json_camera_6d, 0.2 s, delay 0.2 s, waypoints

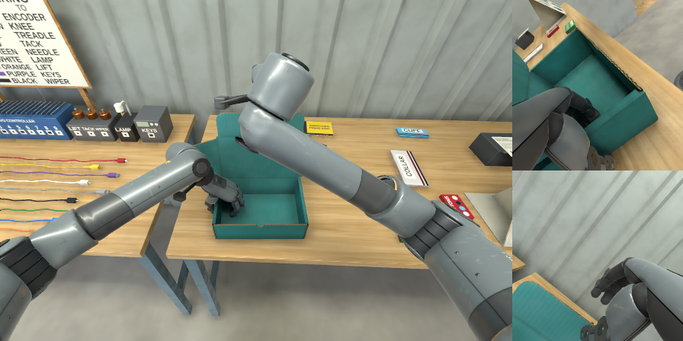R 12 -153 546, -1 32 95, -3 -95 32, 41, tips 17 18 123, 26 75 125, 6 76 124, -15 76 121. L -99 122 725, -13 68 72, -99 -8 -10, 41, tips 16 -18 123, 26 -73 124, 6 -76 124, -15 -76 121. Base. Head 0 46. Camera 628, 0 -70 -72
{"right": {"position": [0.012, -0.153, 0.546], "rotation": [-0.999, 0.026, -0.025, -0.033, -0.948, 0.318], "gripper": 0.041, "thumb": [0.017, 0.018, 0.123], "index": [0.026, 0.075, 0.125], "middle": [0.006, 0.076, 0.124], "ring": [-0.015, 0.076, 0.121]}, "left": {"position": [-0.099, 0.122, 0.725], "rotation": [0.006, 0.726, -0.688, -0.992, -0.083, -0.096], "gripper": 0.041, "thumb": [0.016, -0.018, 0.123], "index": [0.026, -0.073, 0.124], "middle": [0.006, -0.076, 0.124], "ring": [-0.015, -0.076, 0.121]}, "base": [0.000, 0.000, 0.000], "head": [-0.001, 0.802]}

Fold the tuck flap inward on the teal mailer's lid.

{"right": {"position": [-0.001, -0.136, 0.584], "rotation": [-1.000, 0.005, 0.001, -0.004, -0.921, 0.391], "gripper": 0.041, "thumb": [0.017, 0.018, 0.123], "index": [0.026, 0.076, 0.125], "middle": [0.006, 0.075, 0.124], "ring": [-0.015, 0.076, 0.121]}, "left": {"position": [-0.101, 0.128, 0.731], "rotation": [0.008, 0.725, -0.688, -0.991, -0.088, -0.105], "gripper": 0.044, "thumb": [0.016, -0.018, 0.123], "index": [0.027, -0.080, 0.126], "middle": [0.006, -0.077, 0.124], "ring": [-0.015, -0.076, 0.121]}, "base": [0.000, 0.000, -0.001], "head": [-0.010, 0.797]}
